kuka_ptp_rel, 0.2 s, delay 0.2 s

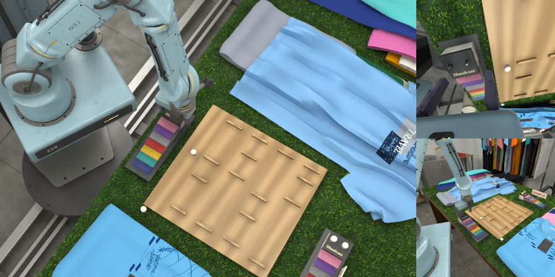R joints -66 36 -17 132 40 13 69, 301 302 845, 7 4 -100, 89 46 8, 72. Torso joints 521. Base. Camera 849 3 2179, -32 22 -92, 52 85 2

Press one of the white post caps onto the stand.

PTP_REL {A1 3.24, A2 3.23, A3 -0.44, A4 -4.51, A5 -2.23, A6 3.47, A7 -2.15}
GRIP(34.0)
